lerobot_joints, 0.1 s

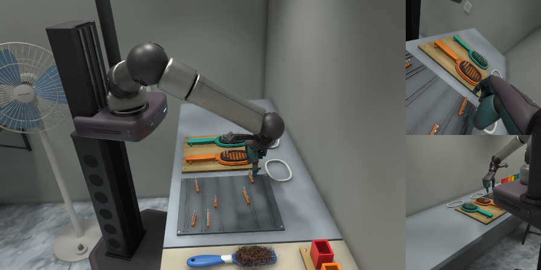R joints 47 68 50 81 -16 68 -115, 511 -57 55, 0 0 -100, -37 93 0, 34, tips 15 13 124, 15 80 125, 6 43 74, -10 40 66, -21 39 59. Torso joints 687. Base. Camera 604 -876 647, -26 83 -49, 96 27 -6
{"j1.pos": 47.5, "j2.pos": 67.6, "j3.pos": 50.1, "j4.pos": 81.4, "j5.pos": -16.4, "j6.pos": 68.0, "j7.pos": -114.6, "grip.pos": 35, "thumb_x.pos": 14.9, "thumb_y.pos": 13.1, "thumb_z.pos": 124.5, "index_x.pos": 15.3, "index_y.pos": 79.8, "index_z.pos": 125.1, "middle_x.pos": 5.9, "middle_y.pos": 43.4, "middle_z.pos": 73.8, "ring_x.pos": -10.0, "ring_y.pos": 40.0, "ring_z.pos": 66.1, "little_x.pos": -21.2, "little_y.pos": 39.4, "little_z.pos": 59.5, "t1.pos": 687.4, "forward.pos": 0.0, "left.pos": 0.0, "turn_left.pos": 0.0}

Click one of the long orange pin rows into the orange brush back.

{"j1.pos": 47.3, "j2.pos": 68.0, "j3.pos": 49.8, "j4.pos": 81.1, "j5.pos": -16.7, "j6.pos": 67.8, "j7.pos": -114.8, "grip.pos": 35, "thumb_x.pos": 15.0, "thumb_y.pos": 12.4, "thumb_z.pos": 124.5, "index_x.pos": 14.9, "index_y.pos": 79.7, "index_z.pos": 125.0, "middle_x.pos": 5.8, "middle_y.pos": 43.5, "middle_z.pos": 73.9, "ring_x.pos": -10.0, "ring_y.pos": 40.0, "ring_z.pos": 66.2, "little_x.pos": -20.8, "little_y.pos": 39.5, "little_z.pos": 59.8, "t1.pos": 687.5, "forward.pos": 0.0, "left.pos": 0.1, "turn_left.pos": 0.0}
